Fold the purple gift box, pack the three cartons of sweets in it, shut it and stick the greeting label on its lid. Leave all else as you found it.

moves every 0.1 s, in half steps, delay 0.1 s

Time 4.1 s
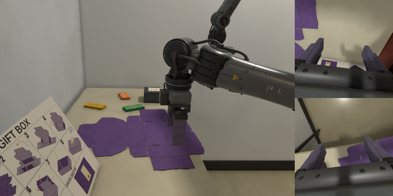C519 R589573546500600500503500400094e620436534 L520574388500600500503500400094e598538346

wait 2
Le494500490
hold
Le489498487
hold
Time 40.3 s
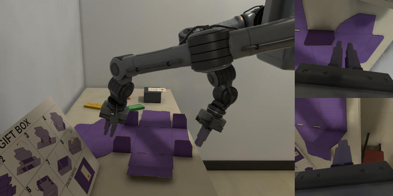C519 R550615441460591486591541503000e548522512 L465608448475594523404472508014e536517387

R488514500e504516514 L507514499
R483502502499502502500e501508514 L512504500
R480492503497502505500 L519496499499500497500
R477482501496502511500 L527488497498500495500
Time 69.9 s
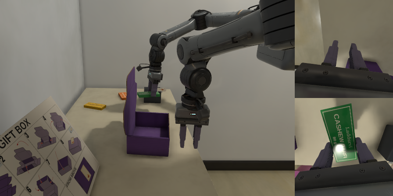C519 R512601554491600498478500598055e576500587 L534594406500600500400500508030e555498341

R546488388500522500500
R518496377500516500500
R499502371499510497500
R489504372499508497500
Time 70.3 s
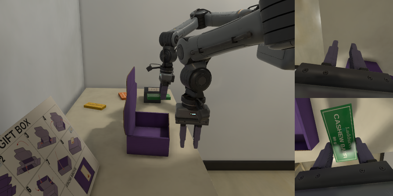C519 R522598530490600500495500600055e571499582 L534594406500600500400500508030e555498342

R485504375498508499500e430506408
R485504375500506500500
R485502375500506500500
R486502373500508500500
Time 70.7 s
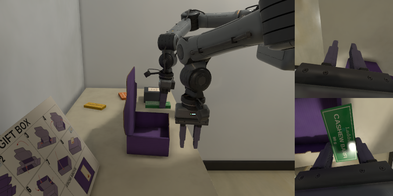C519 R519599503492600500501500600055e555501562 L534594406500600500400500508030e555498341

R485502375499508502500
R485502375499506502500
R485504375500506500500
R485502384500506500500
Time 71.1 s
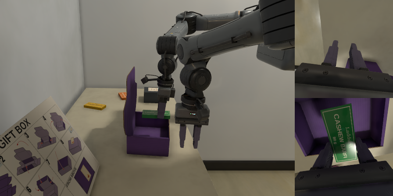C519 R516599475491600501506500600055e547505538 L534593405500600500400500508030e555498342

R492500429
R498500478
hold
hold
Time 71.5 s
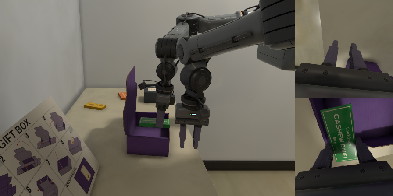C519 R514600458492600501509500600055e545507521 L534593405500600500400500508030e555498341

hold
hold
R487522502
R476548502
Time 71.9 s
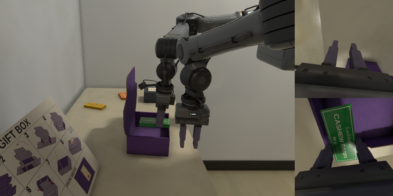C519 R514600458491600501509500600055e545507522 L534593405500600500400500508030e555498341

R481566501
R491574500
R497576501
R499570502e510536483
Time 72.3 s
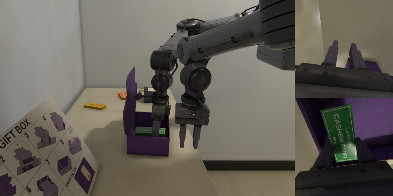C519 R510613459492600501509500600055e546514518 L534593405500600500400500508030e555498341

R499554502e508524486
R500536500499500502506
R500520500
R500506500500500500500
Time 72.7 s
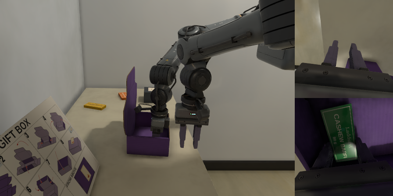C519 R510626459491600501509500600055e548521514 L534594405500600500400500508030e555498342

hold
R500498500
hold
hold
hold
